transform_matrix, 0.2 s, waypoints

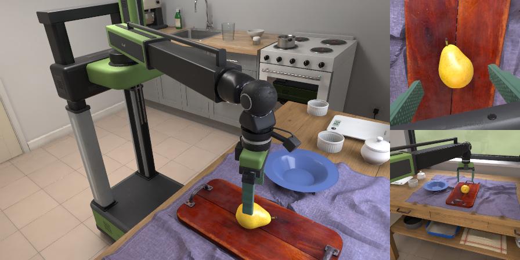R 883 -299 126, 0 0 -100, 27 -96 0, 101. Camera 1138 -790 614, -58 66 -48, 77 63 -6
matrix: 0.962 0.273 -0.003 0.883 0.273 -0.962 0.002 -0.299 -0.003 -0.003 -1.000 0.126; gripper: 0.101

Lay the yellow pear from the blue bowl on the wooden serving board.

matrix: 0.962 0.273 -0.004 0.884 0.273 -0.962 0.003 -0.300 -0.003 -0.004 -1.000 0.154
